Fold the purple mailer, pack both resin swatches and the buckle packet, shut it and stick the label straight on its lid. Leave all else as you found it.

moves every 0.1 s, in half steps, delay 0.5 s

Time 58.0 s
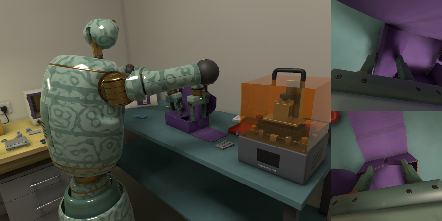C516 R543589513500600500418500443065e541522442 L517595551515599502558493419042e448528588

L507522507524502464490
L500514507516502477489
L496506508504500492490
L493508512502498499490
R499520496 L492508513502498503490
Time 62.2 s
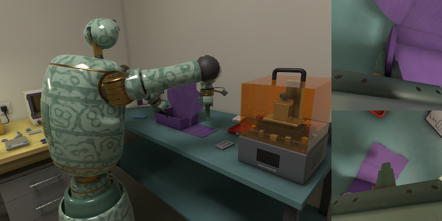C516 R554592506501600496497496400000e541519439 L501603568545581538566499425009e433530599

R498518501
hold
hold
R490510509501502502500
R481506518504502502500
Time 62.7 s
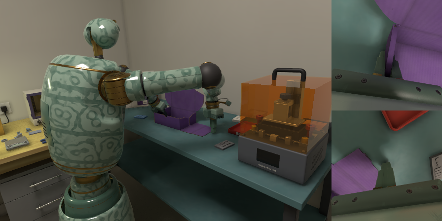C516 R559606500502600494541493409000e542525437 L498603569543581540568499427009e432530599

R480504521505500504500
R487502513505500504500
R493496507505500504500
R494488506506500506500
R494476506508500504500
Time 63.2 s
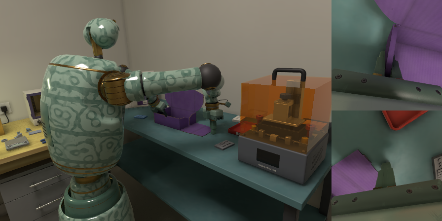C516 R559606500503600495540494408000e542525437 L498603569543581540568500427009e432530599

R493466507512500504500
R487460513517500508500
R482458520521500510500
R475462527525500512500
R470468530527500511500
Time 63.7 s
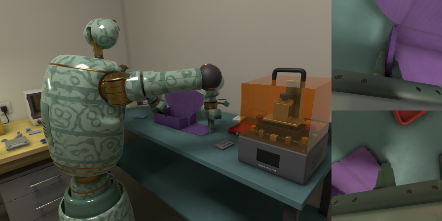C516 R557605503500600499540499408000e542525437 L498603569543581540568500427009e432530599

R468482531524500510500
R466498532519500511500
R470520530514500507500
R472536526512500507500
R475514524513500505500
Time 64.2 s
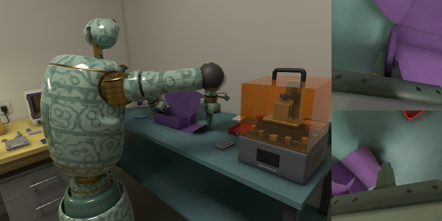C516 R553594507493598518540519410000e542524427 L498603570543581540568500427009e432530599

R477484523516500506540
R476476518520500508540
R480478509522502512540
R477486513525500512515
R473492521527500511500
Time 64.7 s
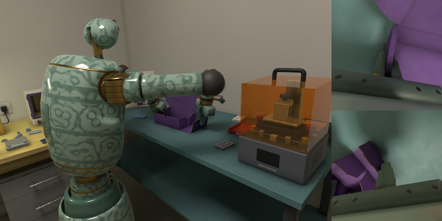C516 R546597513487594530538533414000e542529427 L498603570543581540568500427009e432530599

R480496516517500508500
hold
hold
R500500500
R498500501503500501500
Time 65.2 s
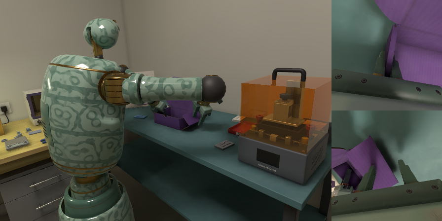C516 R539592518479584549534554423053e541534420 L498603570543581540568500426009e432530599

R491502508509500503500
R481504515514498507500
R475504524512490507500
R475498531507480503500
R475492538498474497500
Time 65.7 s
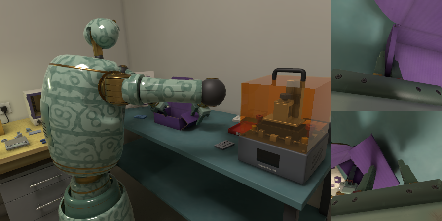C516 R538592519477582552533557424053e541535419 L498603570543581540568500426009e432530599

R473490542488472493484
R475494538477474484500
R480500531469476475493
R488506525465480470500
R495512521469486468500
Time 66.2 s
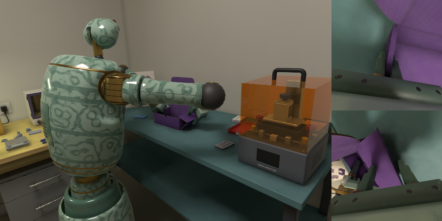C516 R533592526468577554539563433054e541538424 L498603570543581540568500426009e432530599

R500514514478494467500
R507514510484500465500
R511512509485502464500
R511512509490504463500
R510514508499504460500
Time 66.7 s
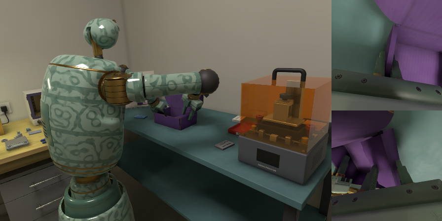C516 R528592533475592529562538431043e541530443 L498603570543581540568500427009e432530599

R509516503510502457493
R508520502520502462500
R508524502526500468496
R508524502529500468500
R508518502529500468489
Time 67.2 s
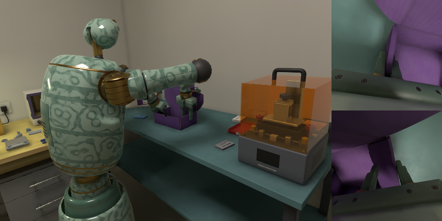C516 R529595536506599516569508428043e538521457 L498603570543581540569500427009e432530599

R509508496520500479500
R507508493507500493490
R509506492499502498490
R509504492497502499491
R507504493
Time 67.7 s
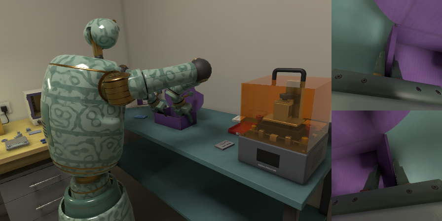C516 R532600536540584538569500427025e538522456 L498603570543581540568500427009e432530599

hold
R505502497
hold
hold
R505502497499500498495
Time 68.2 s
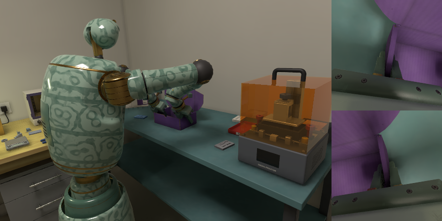C516 R533601535542581541569501428013e538522455 L498603570543581540568500427009e432530599

hold
R503502498498502501504
hold
hold
R502500499499500498500
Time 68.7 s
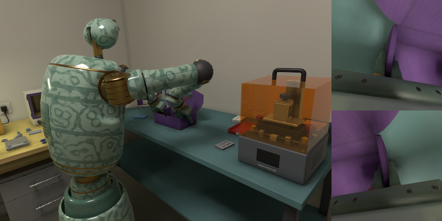C516 R533601535542581541569501428011e538522454 L498603570543581540568500427009e432530599

hold
hold
hold
hold
R503508501
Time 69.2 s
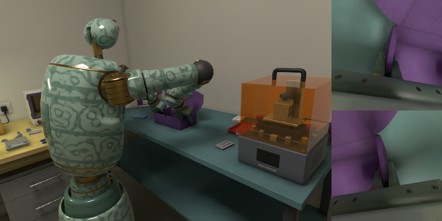C516 R534601535542581541569501427009e539523454 L498603569543581540568500427009e432530599

R501514502
R501522502
R502530499
R502532499
R502532499
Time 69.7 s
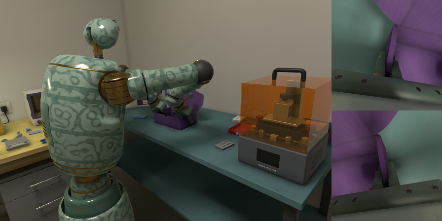C516 R534601535542581541569501428009e539523454 L498603569543581540568500427009e432530599

hold
R503528501500500500510
R503528501499500498505
hold
hold
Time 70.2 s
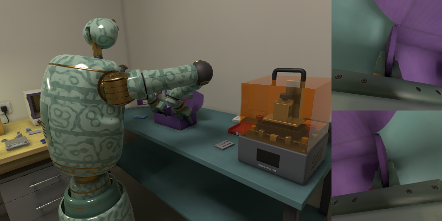C516 R534602535542581541569501427009e539523454 L498603569543581540568500427009e432530599

R504522502
R504524502
R504522502504500495522 L500504500500500500527
R506510501
R506496501 L502502499
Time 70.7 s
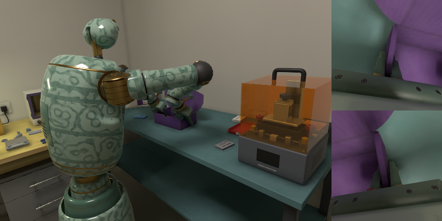C516 R533603534541582539569501427014e538524455 L498603569543581540568500427009e432530599

R507482503502500496500 L502490499499498503500
R507474503499500498500 L502478499496498505500
R504480502498500501500 L500478500
R499490503500500500500
hold
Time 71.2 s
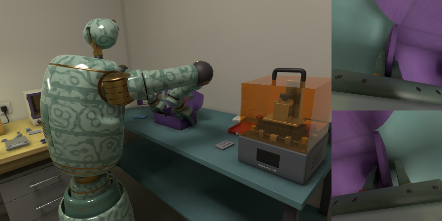C516 R533603534540583539569501428036e539524454 L498603569543581540568499427009e432530599

hold
hold
hold
hold
R499498498
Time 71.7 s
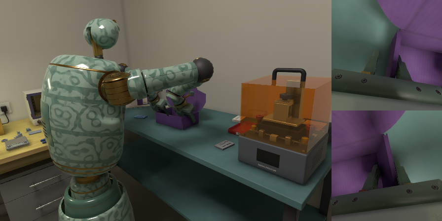C516 R534599535540583539569501427037e538521454 L498600569541582539569500427036e431528600

R496498498
R496498498
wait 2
R499508498502500496500
R498514497504500495500
R496512498502500496497
R497504499501500497490
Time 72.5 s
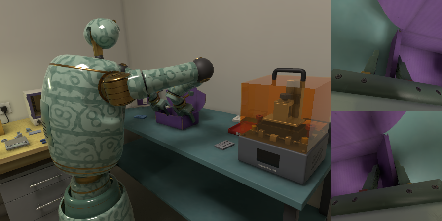C516 R534599535540583539569501428037e538520454 L498600570541582539569500427036e431528600

R495500503500500500490
R493498504500500500490
R498498501500500500490
R504498495500500500491
hold
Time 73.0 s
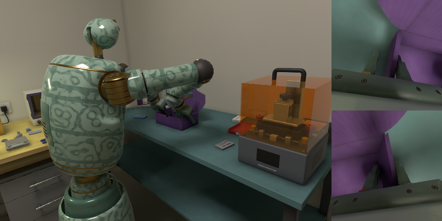C516 R534601535542581540569500428027e538522454 L498600569541582539569500427036e431528599

hold
hold
R499500498500500500497
hold
hold
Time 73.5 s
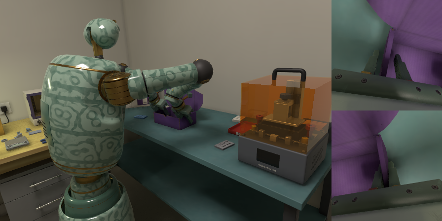C516 R533600535542581541569500428010e538522455 L498600570541582539569500427036e431528600

hold
R500504500
R500512500
R499520498
R499528498
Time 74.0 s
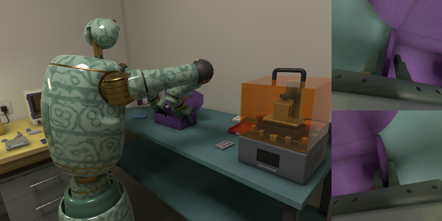C516 R534600535542581541569500428009e539522454 L498600570541582539569500427036e431528600

R499534498
R499536498497500499505
R499536498497500502500
hold
hold
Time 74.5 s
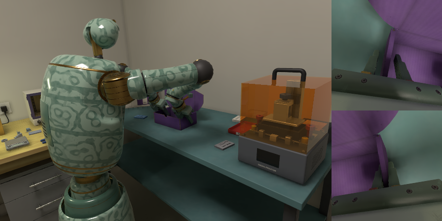C516 R534601535542581541569501428009e539523454 L498600569541582539569500427036e432528599

hold
hold
hold
hold
R500526500501500497510
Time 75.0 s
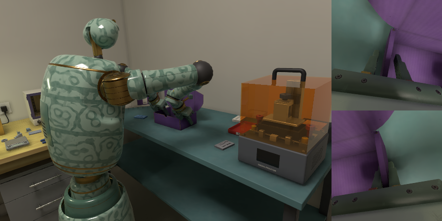C516 R533603534541582540569501428009e538523455 L498600569541582539569500427036e432528599

R500526500501500497504
hold
R503524501504502495500
hold
hold
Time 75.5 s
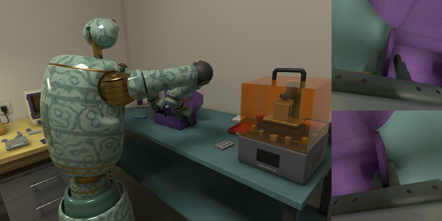C516 R533603534541582540569500428019e538524455 L498600569541582539569500427036e432528599

R503526501
hold
hold
R503524501504502492523
R504510499
R506494501
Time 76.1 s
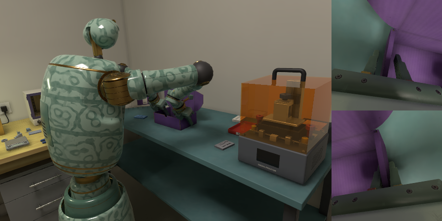C516 R533603534540583540569502428013e539524454 L498600569541582539569500427036e431528599

R506480501501502494500
R507470503499500498500
R504476502
hold
hold
hold
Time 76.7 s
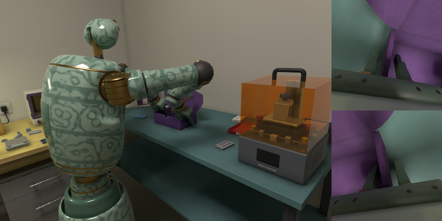C516 R533602534540583539569501427036e539522454 L498600570541582539569500427036e431528600

R501472502488502511500 L501470502489498512500
R504442502479502522500 L502438503480498523500
R504424502476500528500 L502422503475500527500
R504426495476502526540 L494424499472500526500
R514430467480508513540 L469424497468502514500
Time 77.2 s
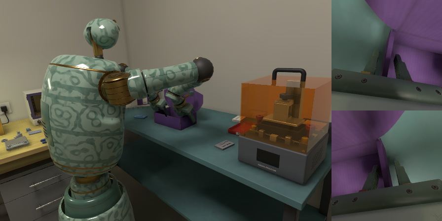C516 R534599535540583539569500428036e538520454 L498600570541582539569500427036e431528600

R525436437484516498540 L437424497468502500500
R533440417487520492524 L412436492469502494500
R542442412486522490500 L403454488469502494500
R550448413485522488500 L406472489471502496500
R555452417485520488500 L416482489473502496500
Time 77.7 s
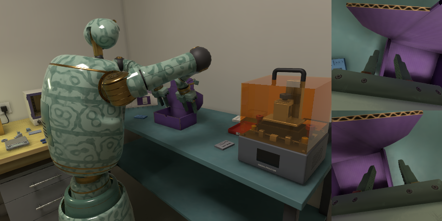C516 R536582532524595520567498426076e536508453 L497582570524595518569497427036e425515601

R556456421488520489500 L448492491484502498500
R555462424488520489500 L481498496
R552468431488518489500
R544472444489514491500
R524482467494508494500
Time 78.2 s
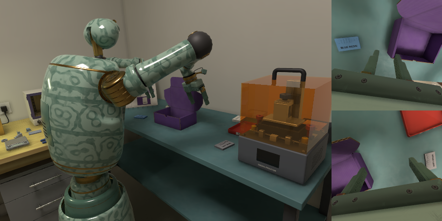C516 R548567511535594503552484416100e534496439 L473570568529595493566474430036e394517608

R510492486
hold
R500500500
R499504496 L497502502
R502520474 L486512515502508499500
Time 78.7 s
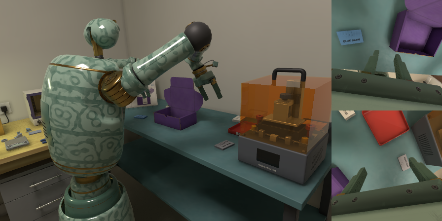C516 R559559496541591491539473412100e532490430 L471569568529595490566473430036e391517608

R504538449502498503468 L471526529506520501532
R505554429508492509500e514554411 L459534542512548504500
R506564419515488514500e511580381 L450540548518578505500
R507570413517486515500e497586374 L449548549522596504500
R505572415517486515500e480582378 L452556547525602505500
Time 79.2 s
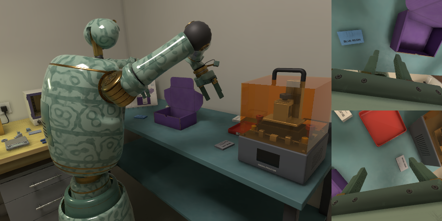C516 R560560493541590490538473412100e532491428 L470571569529595490565473429036e390518608

R501580430517486515500e476586400 L463564537525600505500e489514498
R500590447515486514500 L476572526523594506500e501524502
R501588470511490512500 L488568515519570504500e511526502
R498576489507496507500 L493560504511540502500e511520502
R496546498 L498534501506518501500
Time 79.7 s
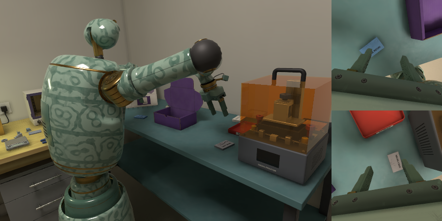C516 R562577472531595505550488414068e532510399 L458582581520597489504488401068e378526607

L500510500
hold
R500498500 L497500499
L497504499
L500524500
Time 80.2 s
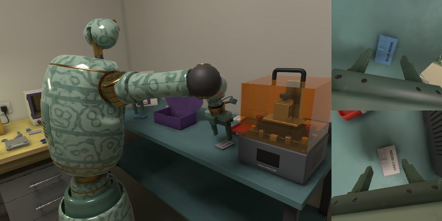C516 R563597465522596516556500417068e530522390 L455598585512599494452500412068e379531608

L501544502
L501540504
L499524503
L499510498
hold
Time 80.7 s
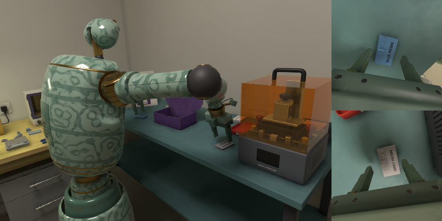C516 R563597465522596516556500417068e530522390 L455600585512599494452501412068e380532608

hold
L498500501500500500475
hold
hold
L500500500502500499494
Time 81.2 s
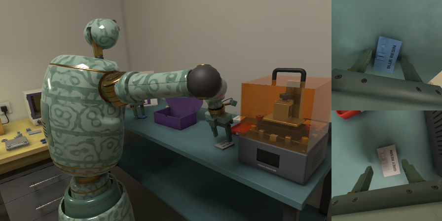C516 R563597465522596516556500417068e530522390 L455606585512599494452500412068e381534608

hold
L500500500500500500494
hold
hold
L500468500
L501436497499494498500
